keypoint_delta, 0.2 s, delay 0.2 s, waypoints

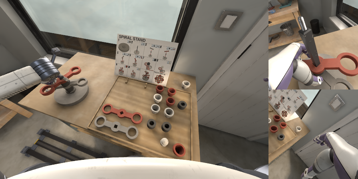R 450 244 178, 0 100 0, 0 0 100, 96, tips 15 -12 123, 21 106 124, 4 106 125, -13 107 122, -28 104 102. L -436 442 423, 7 91 40, 98 1 -20, 68, tips 15 -5 125, 24 -88 125, 6 -88 125, -10 -40 65, -21 -39 59. Base. Head 0 52. Camera 593, 0 79 62, 100 0 0

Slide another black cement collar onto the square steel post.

R500500500 L525457457496500500505500500t500500499i500500500m500499500r500500501l500499499 B500500500 E499500
